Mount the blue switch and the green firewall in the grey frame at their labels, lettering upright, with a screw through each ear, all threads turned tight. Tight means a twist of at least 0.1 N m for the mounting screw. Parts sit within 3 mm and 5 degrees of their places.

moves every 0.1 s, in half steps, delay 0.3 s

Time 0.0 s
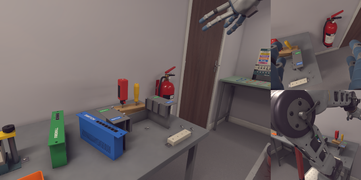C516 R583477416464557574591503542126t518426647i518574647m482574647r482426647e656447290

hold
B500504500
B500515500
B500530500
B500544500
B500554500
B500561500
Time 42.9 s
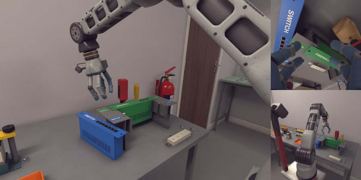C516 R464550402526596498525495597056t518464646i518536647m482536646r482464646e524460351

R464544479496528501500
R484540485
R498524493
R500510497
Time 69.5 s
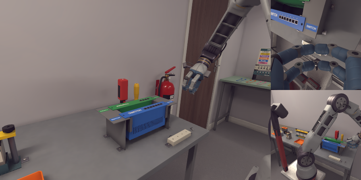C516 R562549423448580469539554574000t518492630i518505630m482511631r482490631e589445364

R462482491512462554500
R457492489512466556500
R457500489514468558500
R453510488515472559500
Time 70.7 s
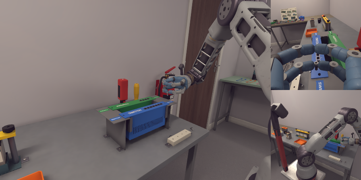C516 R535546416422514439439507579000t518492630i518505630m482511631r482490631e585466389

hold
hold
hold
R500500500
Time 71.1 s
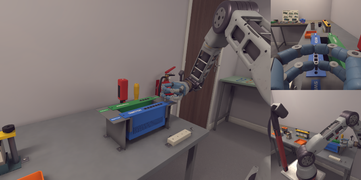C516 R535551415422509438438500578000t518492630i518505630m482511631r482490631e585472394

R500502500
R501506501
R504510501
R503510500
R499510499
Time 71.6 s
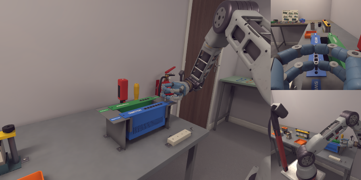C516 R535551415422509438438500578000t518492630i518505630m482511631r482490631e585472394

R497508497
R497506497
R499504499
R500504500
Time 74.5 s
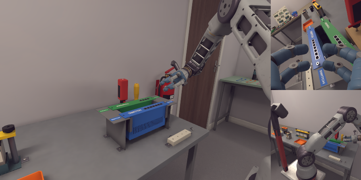C516 R537544426427536442464551578023t518480631i518519630m482520630r482481631e584464387

R497512547475542437500
R497520544478546440500
R496530541479550441500
R495538537482552444500
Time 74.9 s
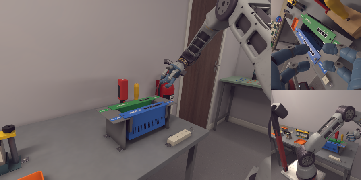C516 R536543438436557449512573567023t518480631i518519630m482520630r482481631e581463386

R496546535485556444500
R496548535488558446500
R495552534491560449500
R496552533494562452500
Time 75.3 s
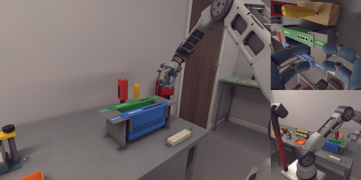C516 R536549447448575459561566544023t518480631i518519630m482520630r482481631e577464386

R495550531496564455500
R496550533499564458500
R496550533502566460500
R496552533506568462500
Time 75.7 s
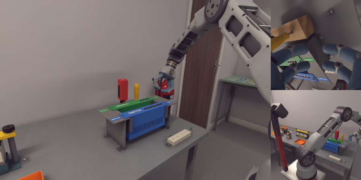C516 R536560454464589471592539506023t518480631i518519630m482520630r482481631e572466387

R495552531508570463500
R495554531511568466500
R496558530514560471500
R496560524512550479500
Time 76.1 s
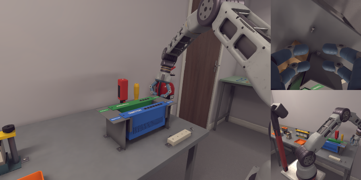C516 R535571461481597485592512462023t518480631i518519630m482520630r482481631e567468388

R497558514508532489500
R500546506506514494500
R500526500
hold
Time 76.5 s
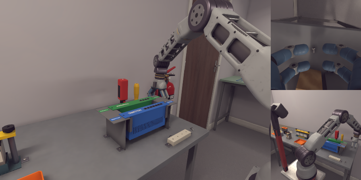C516 R535583468497600497569500428023t518480631i518519630m482520630r482481631e561473391

R500500500
hold
R500502500
R500514500
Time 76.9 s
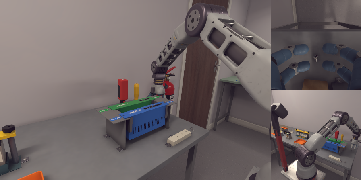C516 R535589468500600500564500423023t518480631i518519630m482520630r482481631e559476392

R500528500t500503500i500498500m500498500r500502500
R500534500t500506500i500495500m500495500r500505500
R500532500
R500520500t500504500i500495500m500495500r500505500
Rt500503500i500495500m500495500r500505500
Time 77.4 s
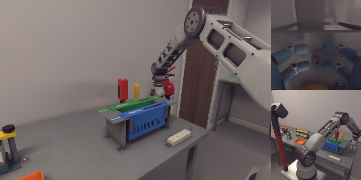C516 R535593468500600500564500423021t518482631i518519630m482519630r482481631e559477393

Ri500495500m500495500r500505500
Rt500503500i500495500m500495500r500505500
Rt500504500i500495500m500498500r500502500
Ri500495500m500501500r500500499
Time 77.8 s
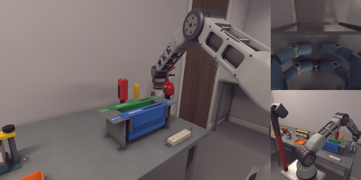C516 R535596468500600500564500423009t518487631i518513631m482513631r482487631e559480394

Rt500504499i500495500r500500499
Rt500504500
Rt500504500
Rt500501499i500497498m500496498r500503499
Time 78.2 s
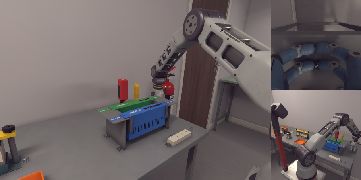C516 R535596468500600500564500423000t518491631i518507631m482512631r482488631e559480394

hold
Rt500501498i500495497m500494498r500505498
hold
Rm500496499
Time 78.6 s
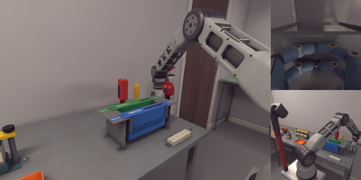C516 R535596468500600500564500423000t518493631i518506631m482512631r482489630e559480394

R500492500499498501500r500504499
R499478499499496501500
R497460497496486504500
R496450493492468511500m500496498
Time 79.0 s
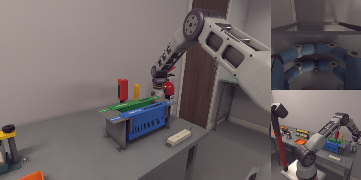C516 R535596468500600500564500424000t518492631i518505630m482511631r482489630e559480394

R497446489490452519500i500497499
R497444483489440526500
R495442482491432530500i500497498
R495442482491430533500
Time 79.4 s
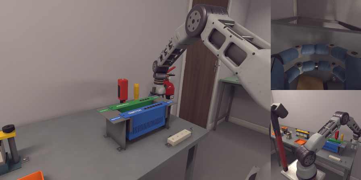C516 R534588467495600495576501435000t518492631i518505630m482511631r482490631e560477393

R494442483494432535500
R497440483498432540500t500501499i500498498
R495440482502434541500
R495442482504436542500
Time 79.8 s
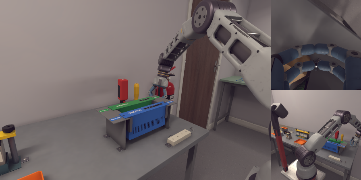C516 R533576463479596483595517475000t518492631i518505630m482511631r482490631e565473392

R493444482506436545500
R495444482509438548500
R495444482511440549500
R493444482514444549500
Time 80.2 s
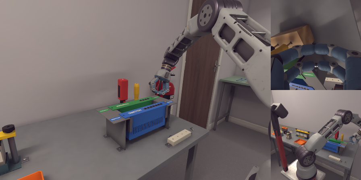C516 R531563459463588470588544520000t518492630i518505630m482511631r482490631e570472392

R494446480516446552500
R493448479519448555500
R494458477521452556500
R491466475524454559500
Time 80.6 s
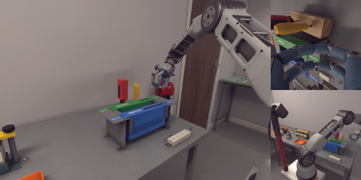C516 R529551455449575459552565555000t518492630i518505630m482511631r482490631e574472393

R490474470525458560500
R487486465527460562500
R487496459528464563500
R484510456529466565500
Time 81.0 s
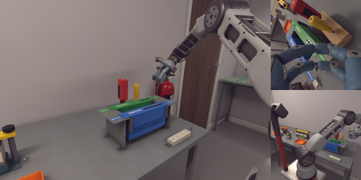C516 R527542450437559450502566575000t518492630i518505630m482511631r482490631e576472393

R482520455531472563500
R482528452532476562500
R484528456529480556500
R485532463523484548500
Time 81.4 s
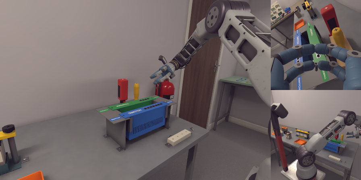C516 R524542441428539443457540581000t518492630i518505630m482511631r482490631e578473393

R491532475518490534500
R494536486510496518500
R499528496
R499516499
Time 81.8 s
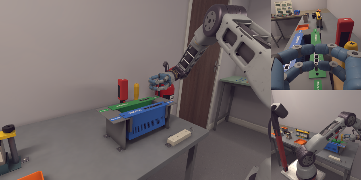C516 R521547432424522440439505579000t518492630i518505630m482511631r482490631e577475395

hold
hold
hold
R501504501
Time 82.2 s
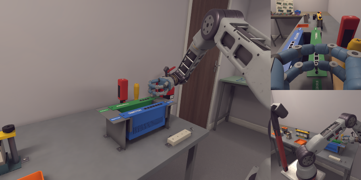C516 R520552431423520440438499579000t518492630i518505630m482511631r482490631e576478397

R503508503
R500508503
R497506500
R497506497
R499506499
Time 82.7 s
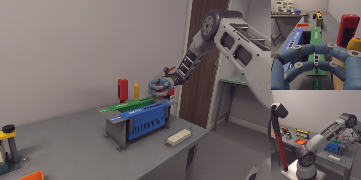C516 R520553432423520440438499579000t518492630i518505630m482511631r482490631e576479398

R499506499
R499506499
R500506500
R500506500
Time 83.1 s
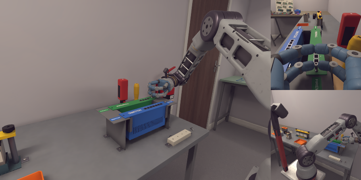C516 R520554431423520440438499579000t518492630i518505630m482511631r482490631e576479398

R500506500
hold
hold
hold
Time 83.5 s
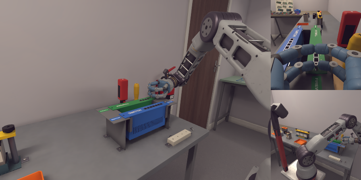C516 R520555431423520440438499579000t518492630i518505630m482511631r482490631e576480398

Rt500500499i500499499m500497498r500502498
Rt500495500i500506500m500502499r500498499
Rt500489501i500513501m500507500r500493500
Rt500488501i500515501m500509500r500491500
Rt500492500
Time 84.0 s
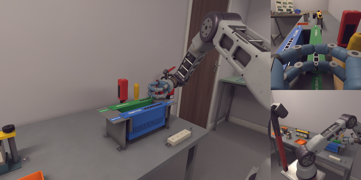C516 R520555431423520440438499579000t518492630i518505630m482511631r482489631e576480398

Ri500505500r500496500
hold
R503498500t500501500
R507482498i500499500
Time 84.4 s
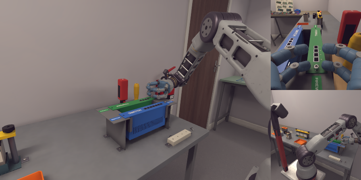C516 R520555431423521440438499579024t518480631i518520631m482519630r482481631e576480398

R514464497499502496500
R531454494493504479500
R548454491488510461500
R559460485485514447500
R562466482483520439500
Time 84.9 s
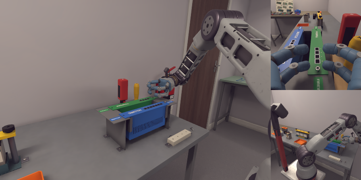C516 R521552431423521440438500579023t518481631i518520631m482520630r482481631e577478397

R563474483483524437500
R562478485485528438500
R559488485486530439500
R558498483488534441500
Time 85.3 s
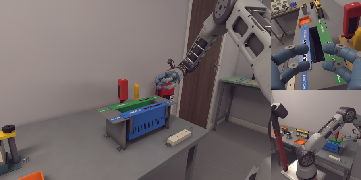C516 R532544428428541444451528583023t518481631i518519631m482520630r482481631e582464387

R553510485489538442500
R549518486492540445500
R546528486495542445500
R544538487498544448500
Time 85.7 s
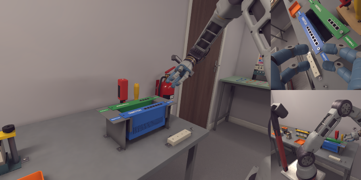C516 R545542425439564453487550586023t518481631i518519631m482520630r482481631e585452374

R542546488499548449500
R542552488502550452500
R541554487506552453500
R541554487509554456500
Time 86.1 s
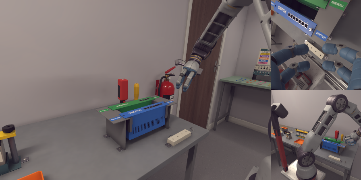C516 R556548423456583466533550580023t518481631i518519631m482520630r482481631e585445365

R541554487512556459500
R538558487513556460500
R532566487515554464500
R525578491516548471500
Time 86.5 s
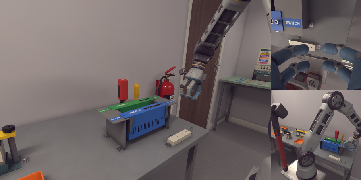C516 R565560420476595482573530561023t518481631i518519631m482520630r482481631e584442358

R507584496512532481500
R490582499
R484568502
R489550500501500499500
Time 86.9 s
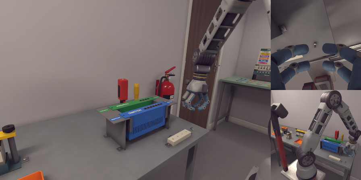C516 R573574418496600497595505531022t518481631i518519631m482520630r482481631e581441357

R493526499
R497510500
hold
hold
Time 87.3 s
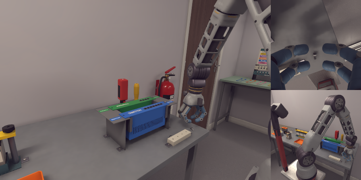C516 R571588418500600500597500525022t518481631i518519631m482520630r482481631e578447366

hold
hold
hold
R499498501
